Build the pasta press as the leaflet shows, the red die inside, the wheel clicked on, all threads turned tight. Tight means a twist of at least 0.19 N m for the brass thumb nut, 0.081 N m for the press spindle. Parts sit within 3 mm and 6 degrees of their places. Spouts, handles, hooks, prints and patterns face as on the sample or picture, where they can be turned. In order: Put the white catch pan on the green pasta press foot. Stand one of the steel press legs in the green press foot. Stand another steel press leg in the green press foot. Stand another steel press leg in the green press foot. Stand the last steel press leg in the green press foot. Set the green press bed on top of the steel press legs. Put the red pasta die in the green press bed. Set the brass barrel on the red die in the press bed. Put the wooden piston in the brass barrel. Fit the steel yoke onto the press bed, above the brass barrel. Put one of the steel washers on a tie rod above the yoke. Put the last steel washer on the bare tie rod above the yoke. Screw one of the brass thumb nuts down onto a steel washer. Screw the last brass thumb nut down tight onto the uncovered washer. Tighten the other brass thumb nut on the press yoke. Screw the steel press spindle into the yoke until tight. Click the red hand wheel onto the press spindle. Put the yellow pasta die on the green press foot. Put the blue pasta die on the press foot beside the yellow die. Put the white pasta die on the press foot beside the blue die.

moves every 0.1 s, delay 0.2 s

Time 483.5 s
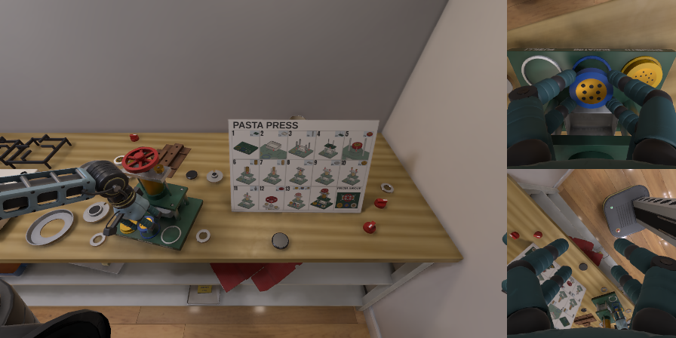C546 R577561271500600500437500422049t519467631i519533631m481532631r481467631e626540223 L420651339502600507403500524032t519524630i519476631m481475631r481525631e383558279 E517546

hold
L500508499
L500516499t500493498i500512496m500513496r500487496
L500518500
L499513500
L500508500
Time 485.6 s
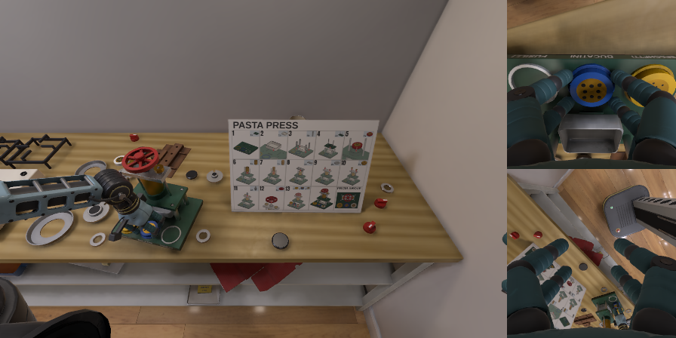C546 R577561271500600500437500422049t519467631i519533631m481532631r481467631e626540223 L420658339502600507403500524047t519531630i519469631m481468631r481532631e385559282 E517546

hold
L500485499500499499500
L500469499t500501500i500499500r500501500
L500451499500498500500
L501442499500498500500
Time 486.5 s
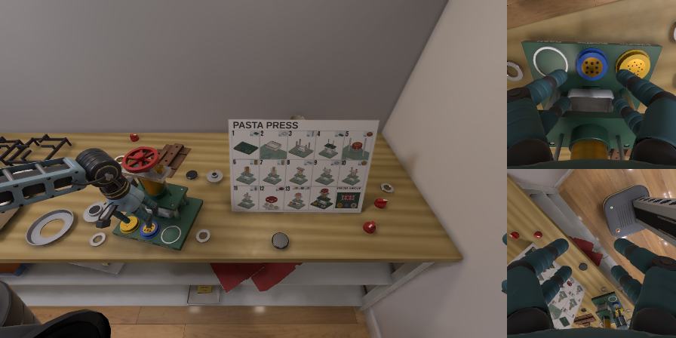C546 R577561271500600500437500422049t519467631i519533631m481532631r481467631e626540224 L420635339502600508402501521053t519535631i519465631m481466631r481534631e381555273 E517546

L499435501499496500500e499498495
L497436504499496500500e499498501
L492439512500497500500e502497510
L487444521500497500500
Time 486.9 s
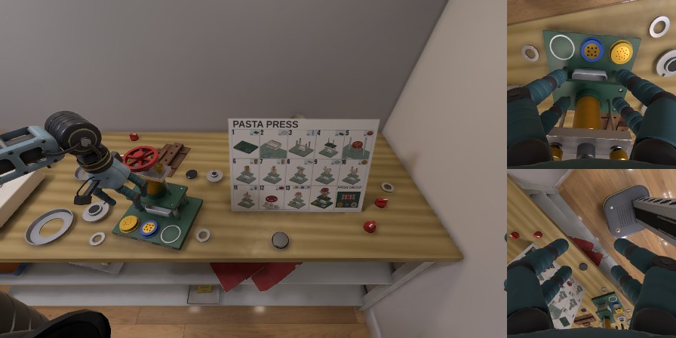C546 R577561271500600500437500422049t519467631i519533631m481532631r481467631e626540224 L420613340502600508401501516053t519535631i519465631m481466631r481534631e380554270 E517546

L479454532500497500500
L476466538500497500500
L481480529
hold
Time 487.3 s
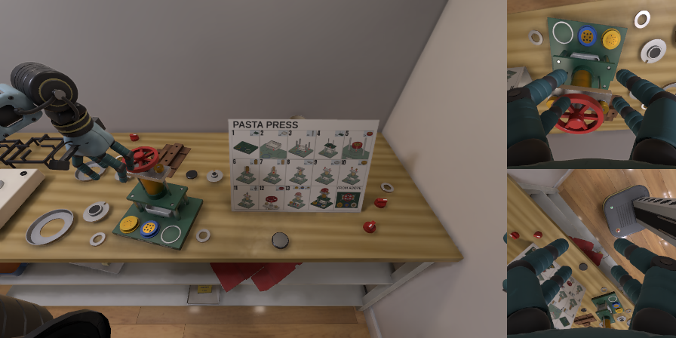C546 R577561271500600500437500422049t519467631i519533631m481532631r481467631e626540224 L415595348502600508401501512053t519535631i519465631m481466631r481534631e382553277 E517546

L497496504500499501500
L500498499
hold
hold
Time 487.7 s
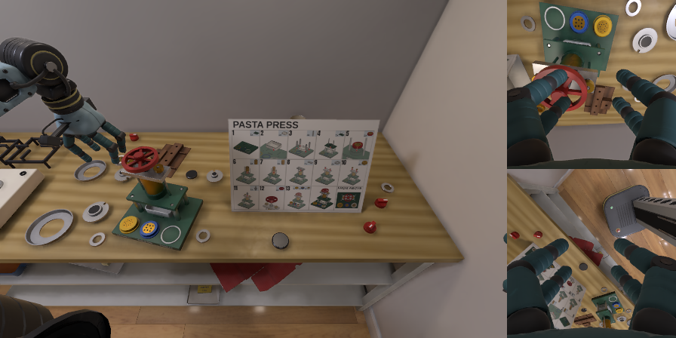C546 R577561271501600500437500422049t519467631i519533631m481532631r481467631e626540223 L411592353502600507401501511053t519535631i519465631m481466631r481534631e383552279 E517546

B500504498
B499512495
B498522490
B497531487
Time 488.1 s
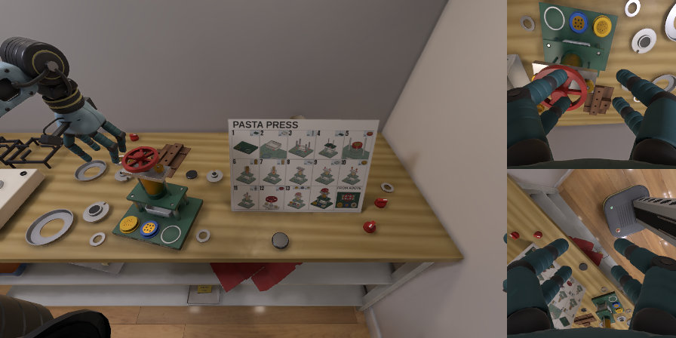C546 R577561271500600500437500422049t519467631i519533631m481532631r481467631e624540224 L411591354501600507401500511053t519535631i519465631m481466631r481534631e382552280 E517546

B497538483
B497545480
B497551477
B496557475
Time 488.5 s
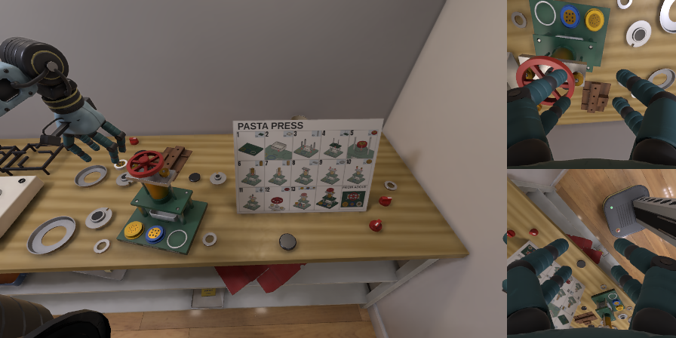C546 R576561271500600500437500422049t519467631i519533631m481532631r481467631e623540224 L411592354501600507401500511053t519535631i519465631m481466631r481534631e381552281 E517546

B496560474
B496563473
B496564472
B496564471
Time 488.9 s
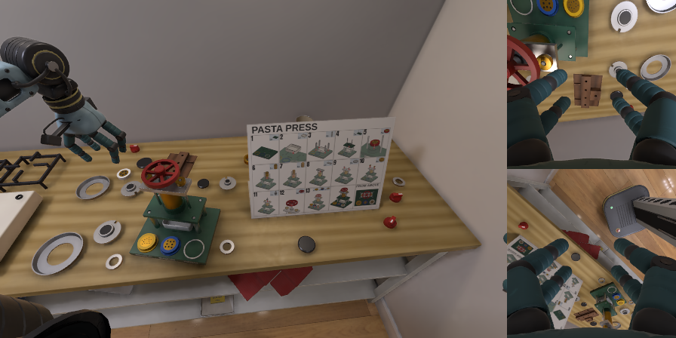C546 R577561271500600500437500422049t519467631i519533631m481532631r481467631e622540223 L411592354501600507401500511053t519535631i519465631m481466631r481534631e380552282 E517546

B496562472
B496560474
B496556475
B496551477
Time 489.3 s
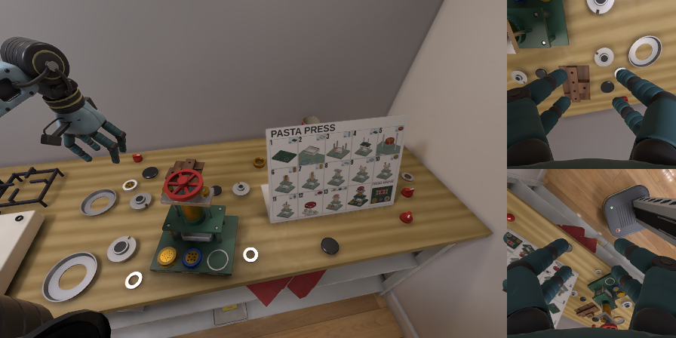C546 R577561271501600500437500422049t519467631i519533631m481532631r481467631e623540223 L411592354501600507401501511053t519535631i519465631m481466631r481534631e381552281 E517546

B496545480
B497538484
B498529487
B499521490
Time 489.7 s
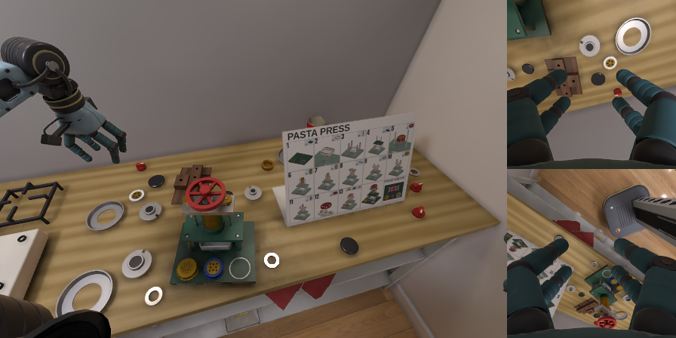C546 R577561271501600500437500422049t519467631i519533631m481532631r481467631e625540223 L412592354502600507401501511053t519535631i519465631m481466631r481534631e383552281 E517546

B499512494
hold
hold
hold
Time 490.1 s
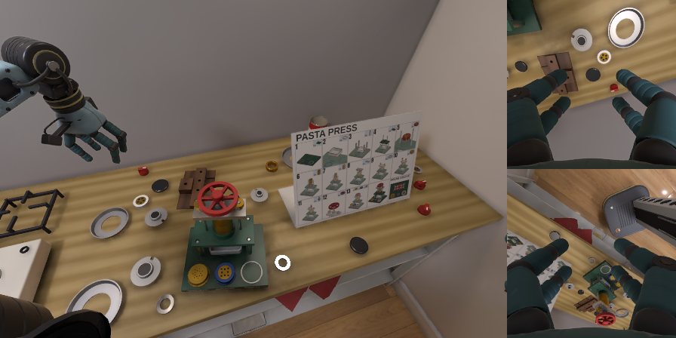C546 R577561271501600500437500422049t519467631i519533631m481532631r481467631e627540223 L412592353501600507401501511053t519535631i519465631m481466631r481534631e384552279 E517546

hold
hold
L496514503
L495527507499499500500
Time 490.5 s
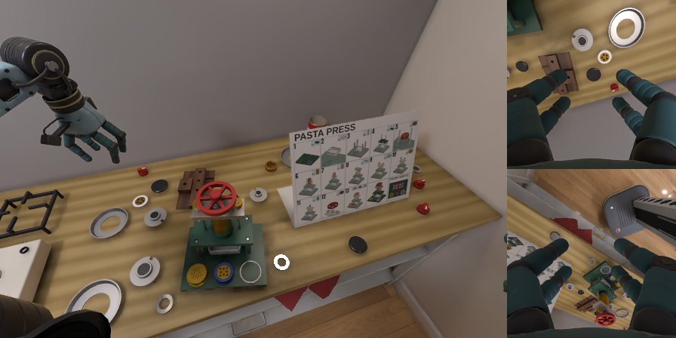C546 R577561271500600500437500422049t519467631i519533631m481532631r481467631e625540224 L411592354501600507401500511053t519535631i519465631m481466631r481534631e383552280 E517546

L493542511499498500500
L492550513498497500500
L490556514499496501500
L489558515499496501500
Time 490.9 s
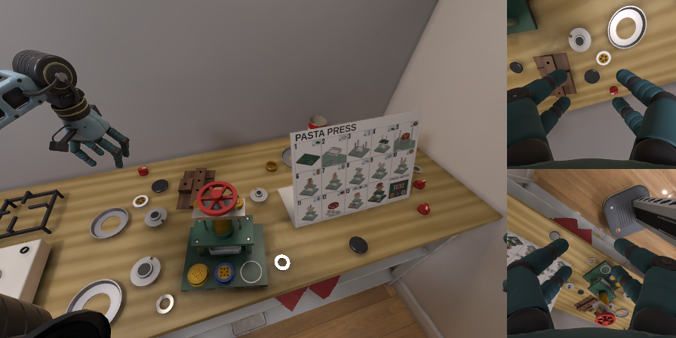C546 R577561271500600500437500422049t519467631i519533631m481532631r481467631e626540224 L410602357501600506400501509053t519535631i519465631m481466631r481534631e384553282 E517546

L489558515499496501500
L489558515498497500500
L490558515498496500500
L490558515
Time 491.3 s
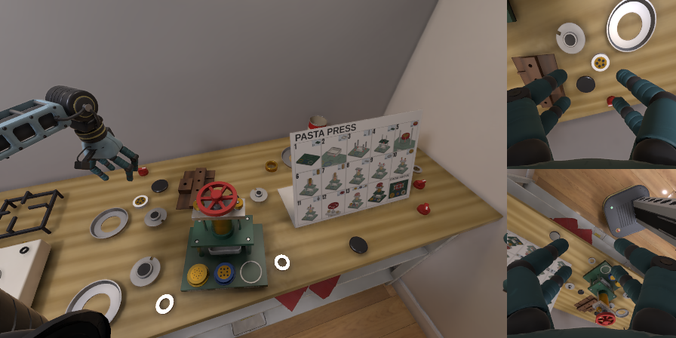C546 R577561271500600500437500422049t519467631i519533631m481532631r481467631e626540223 L406622362501600503400501505053t519535631i519465631m481466631r481534631e388557288 E517546

L491557514499496501500
L491554512499497501500
L494547508499497501500e522517523
L495538505
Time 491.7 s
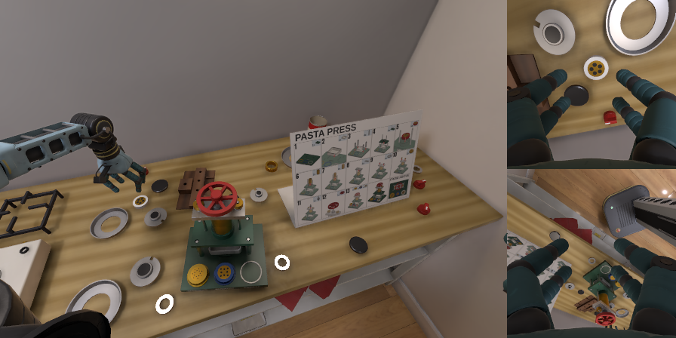C546 R577561271500600500437500422049t519467631i519533631m481532631r481467631e626540223 L403642367501600500400501501053t519535631i519465631m481466631r481534631e394563296 E517546

L498523503
hold
hold
hold
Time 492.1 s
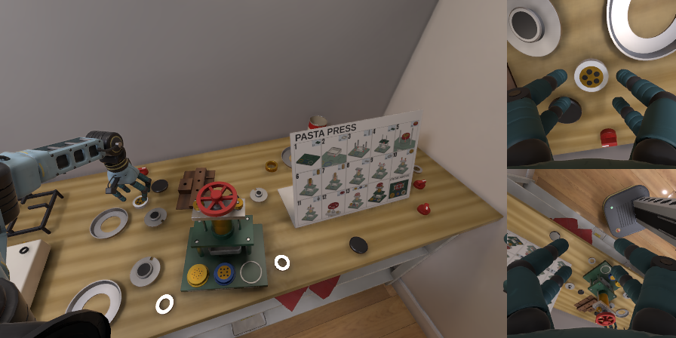C546 R577561271500600500437500422049t519467631i519533631m481532631r481467631e626540223 L401654369500600499400500499053t519535631i519465631m481466631r481534631e399567300 E517546

L500499499
L500500499
L501507499501499500500
L501514498
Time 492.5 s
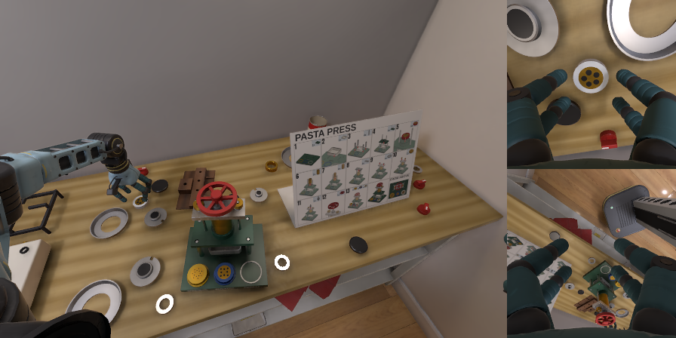C546 R577561271500600500437500422049t519467631i519533631m481532631r481467631e626540223 L401655370500600500400500499053t519535631i519465631m481466631r481534631e399567300 E517546

L501518498
L501517498
L501514499
L500510498
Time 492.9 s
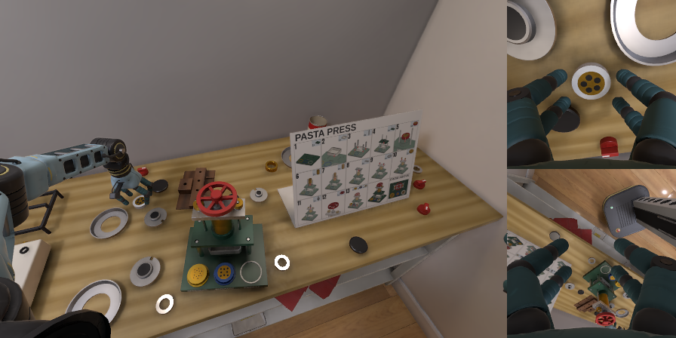C546 R577561271500600500437500422049t519467631i519533631m481532631r481467631e626540223 L401660370500600500400500498053t519535631i519465631m481466631r481534631e401569301 E517546

L500506499
hold
hold
Lt499495500i500505500m500505500r500495500
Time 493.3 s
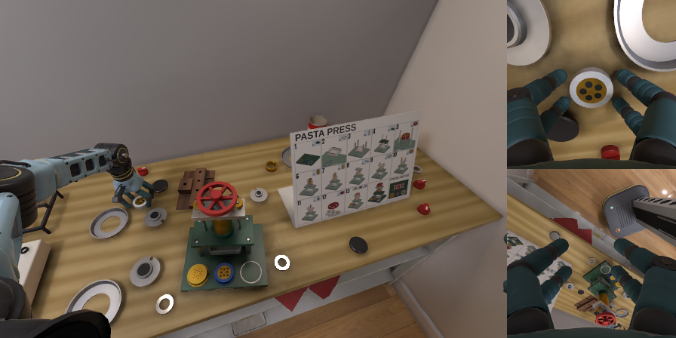C546 R577561271500600500437500422049t519467631i519533631m481532631r481467631e626540223 L401663369500600500400500498053t519535631i519465631m481466631r481534631e402571302 E517546

hold
Lt500495500i500505500
Lt500495500i500505500m500504500r500496500
Lt500495500i500505500m500504500r500496500
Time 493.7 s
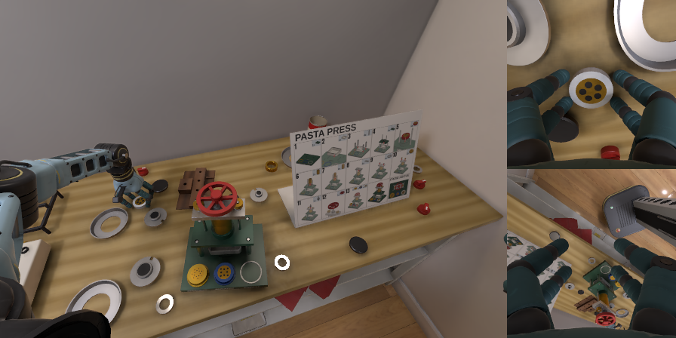C546 R577561271500600500437500422049t519467631i519533631m481532631r481467631e626540223 L401663370500600500400500498045t518530631i519469631m481470631r481530631e402571302 E517546

Lm500504500r500496500
Lt500494498i500509498m500509498r500491498
Lt500485495i500523492m500523493r500477493
Lt500478492i500532486m500532487r500468487
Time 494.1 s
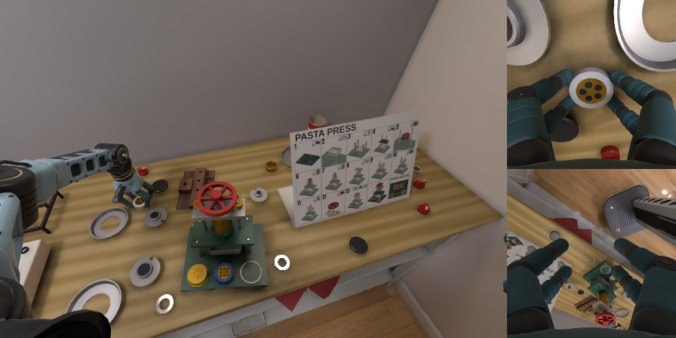C546 R577561271500600500437500422049t519467631i519533631m481532631r481467631e626540223 L401663370500600500400500498036t518526631i519473631m481473631r481527631e402571302 E517546

Lt500482494i500528489m500528489r500473490
Lt500488497i500519494m500519494r500482494
Lt499491498i500516496m500517495r500485496
Lt499492498i500514496m500515496r500487496
Li500513497m500513497r500488497
L501497499t500493498i500511497m500512497r500489497
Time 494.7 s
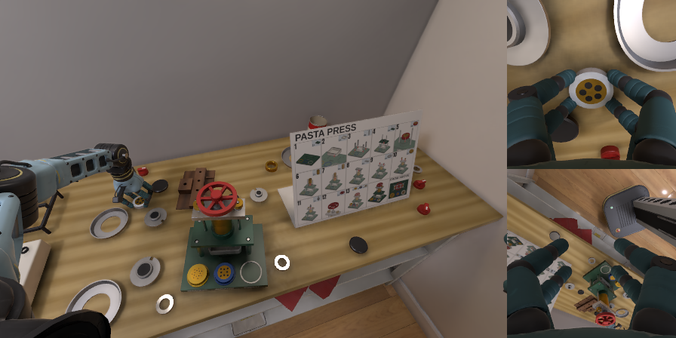C546 R577561271500600500437500422049t519467631i519533631m481532631r481467631e626540223 L401663370500600500400500498033t519524630i519475630m481475630r481525630e402571302 E517546

L501490499t500494499m500512497r500490498
L500480499i500510498
L500466498m500511497
L500454498r500490497
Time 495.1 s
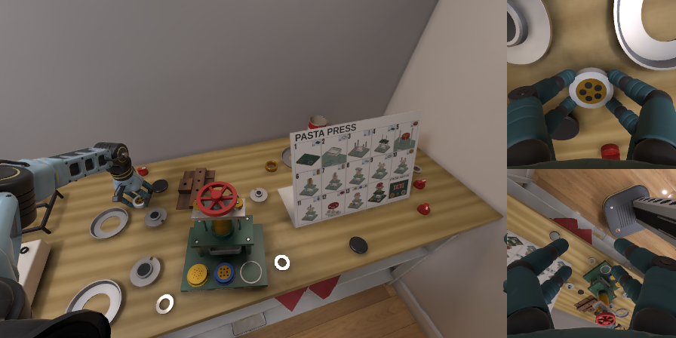C546 R577561271500600500437500422049t519467631i519533631m481532631r481467631e626540223 L401661369500600500400500498034t519525630i519475630m481474631r481525631e401569301 E517546

L501444498i500510497
L500441499t499493498i500512497m500513497r500488497
L500456499t499492498i500513496m500514496r500487496
Lt499491498i500514496m500515496r500486496
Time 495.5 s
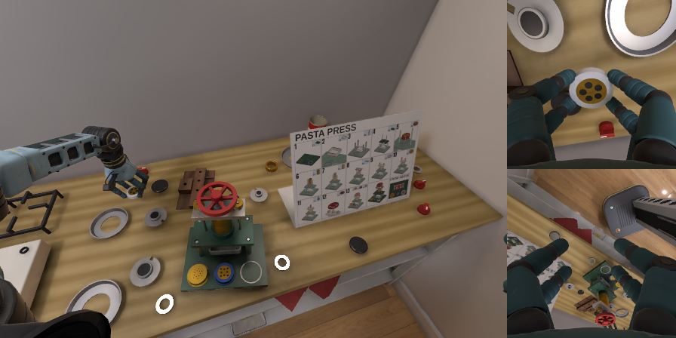C546 R577561271501600500437500422049t519467631i519533631m481532631r481467631e626540223 L401644369500600501400500498034t519525631i519475631m481474631r481525631e395562297 E517546

hold
L501498499
hold
hold
